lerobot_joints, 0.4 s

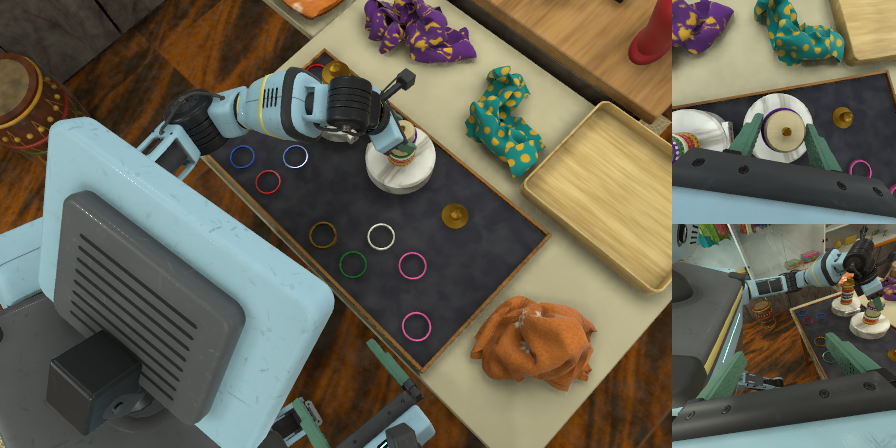R joints 77 33 0 139 -64 89 4, 304 -128 356, -3 92 -40, 100 2 -3, 110. L joints 98 31 -56 89 -126 87 31, 661 174 147, 47 -12 -87, -26 -96 -1, 57. Torso joints 384. Base. Camera 353 -151 1004, 11 29 -95, 80 -59 -9
{"right_j1.pos": 77.0, "right_j2.pos": 33.5, "right_j3.pos": 0.1, "right_j4.pos": 139.2, "right_j5.pos": -63.8, "right_j6.pos": 88.7, "right_j7.pos": 3.6, "right_grip.pos": 100, "left_j1.pos": 97.8, "left_j2.pos": 30.7, "left_j3.pos": -56.0, "left_j4.pos": 89.2, "left_j5.pos": -125.7, "left_j6.pos": 87.1, "left_j7.pos": 31.2, "left_grip.pos": 52, "t1.pos": 384.5, "forward.pos": 0.0, "left.pos": 0.0, "turn_left.pos": 0.0}

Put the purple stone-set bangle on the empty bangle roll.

{"right_j1.pos": 77.0, "right_j2.pos": 33.5, "right_j3.pos": 0.1, "right_j4.pos": 139.2, "right_j5.pos": -63.8, "right_j6.pos": 88.7, "right_j7.pos": 3.6, "right_grip.pos": 100, "left_j1.pos": 95.1, "left_j2.pos": 31.0, "left_j3.pos": -56.9, "left_j4.pos": 89.1, "left_j5.pos": -127.4, "left_j6.pos": 84.2, "left_j7.pos": 31.4, "left_grip.pos": 43, "t1.pos": 384.5, "forward.pos": 0.0, "left.pos": 0.0, "turn_left.pos": 0.0}
